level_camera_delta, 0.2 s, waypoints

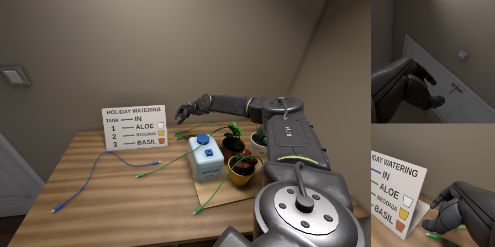R -38 482 655, -57 81 -15, -31 -4 95, 15, tips 13 20 105, 13 58 105, 5 37 62, -8 34 55, -18 32 50. L -492 371 94, -58 53 62, 23 83 -50, 14, tips 13 -21 105, 13 -58 105, 6 -37 62, -8 -33 55, -18 -34 49. Base. Head -46 37. Camera 623, 0 61 79, 100 0 0

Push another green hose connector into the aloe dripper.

R515543501505492478501t500500500i499500500m500500501r500500500l500500500 L500500500500500500500t500500500i500500500m500500500r500500500l500500500 B500500500
